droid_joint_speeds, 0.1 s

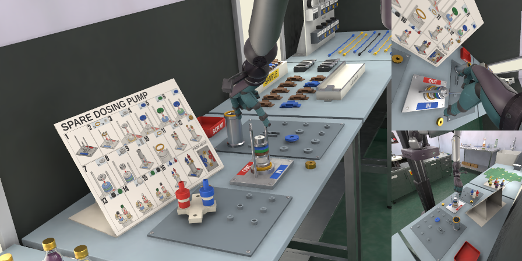R joints -54 82 -40 104 26 -1 40, 496 21 969, -13 -28 -95, 91 -42 0, 66, tips 15 -9 124, 15 101 125, 6 44 75, -10 40 66, -22 39 59. Torso joints 976. Base. Camera -12 1119 1369, 50 -80 -32, -86 -49 -13

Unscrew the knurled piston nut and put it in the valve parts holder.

[0.03, 0.08, 0.03, -0.03, 0.02, -0.04, 0.02, 0.51, 0.000, 0.015, 0.005, 0.000, -0.017, -0.001, 0.000, 0.000, 0.000, 0.000, 0.000, 0.000, 0.000, 0.000, 0.000, 0.000, 0.000, 0.000, 0.00]
